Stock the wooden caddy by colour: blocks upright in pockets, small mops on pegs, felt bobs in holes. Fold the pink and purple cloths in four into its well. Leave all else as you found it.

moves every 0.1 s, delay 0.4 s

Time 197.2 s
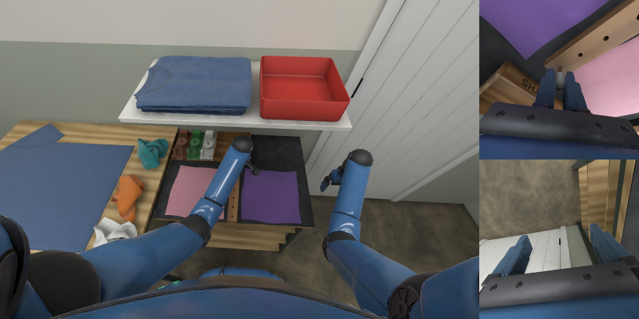C554 R604694350500600500400500504094e571644278 L494685368488598516421500439017e467640288 E503554

L500497500
L500494500
L500492500
L500492499
L500491499
L500491500
L500492501
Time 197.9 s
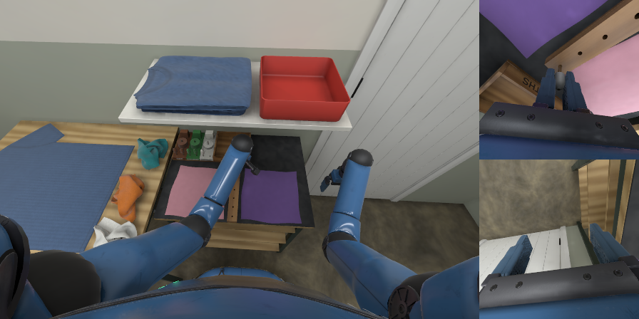C554 R604694350500600500400500504094e571644278 L494684368488598516421500439017e467640288 E503554

L499494501
L495496502500497500500
L491498503500494500500
L485499505500491500500
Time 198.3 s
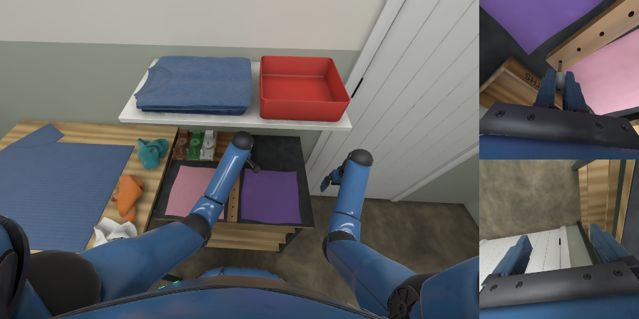C554 R604694350500600500400500504094e571644278 L494680368488598516421500439017e467640288 E503554

L481500507500489500500
L477500509500487500500
L474500510500486500500
L473500510500485500500
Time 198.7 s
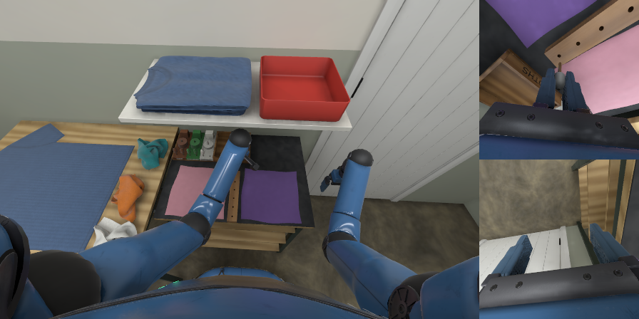C554 R604694350500600500400500504094e571644278 L491679369487598515425500434017e467640289 E503554

L474500510500485500500
L474500510500485500500
L474499510500485500500
L473499510500485500500
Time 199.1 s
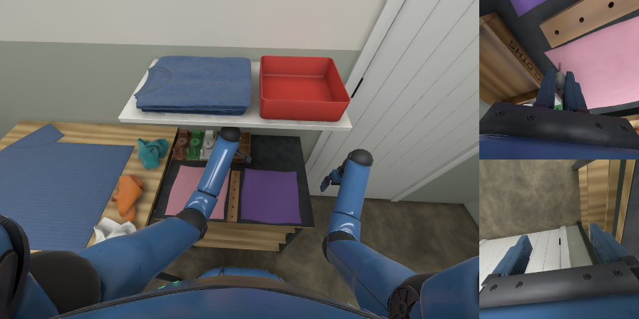C554 R604694350500600500400500504094e571644278 L481679373484598512440500420017e464639292 E503554

L475500512500485500500
L480501517500485500500
L486501523500486501500
L493501526500487501500
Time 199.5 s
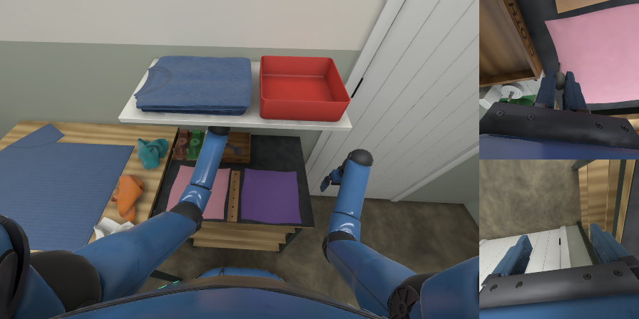C554 R604694350500600500400500504094e571644278 L469679377482598508460500409017e460637296 E503554

L498502526501490500500
L500503521501494500500
L500504514
L500502507
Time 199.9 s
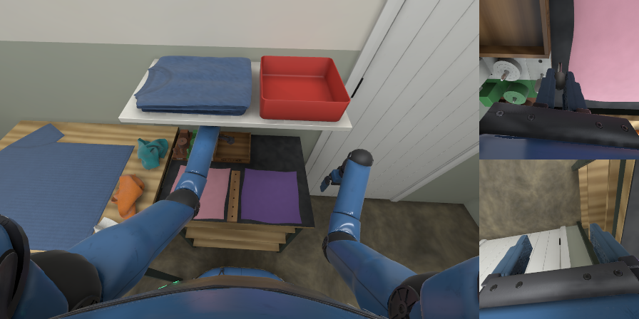C554 R604694350500600500400500504094e571644278 L461680387480598502483499401017e458629308 E503554

hold
hold
hold
L500500500
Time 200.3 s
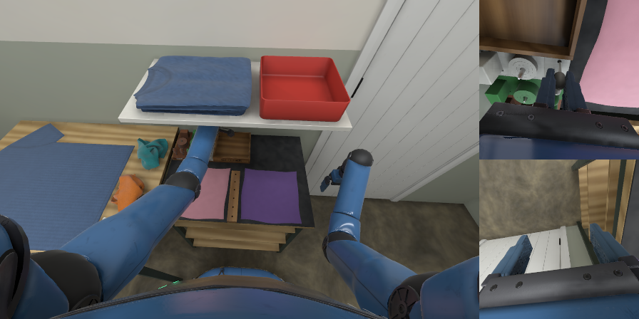C554 R604694350500600500400500504094e571644278 L461681394480598502489500401017e459622314 E503554

L500501500
L501501499
L501501499
L500502499
L500503500
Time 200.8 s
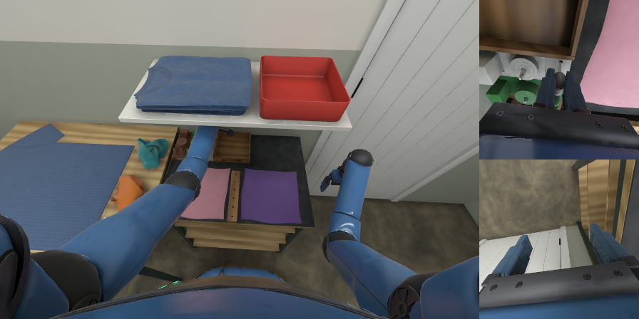C554 R604694350500600500400500504094e571644278 L461682394480598502489500401017e459622314 E503554

L500504500
L500504500
L500504500
L500504500
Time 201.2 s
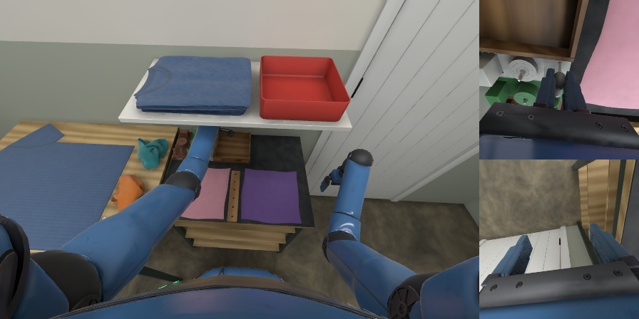C554 R604694350500600500400500504094e571644278 L461682394480598502488500401017e459622314 E503554

L500504500
L500503500
hold
L500501499
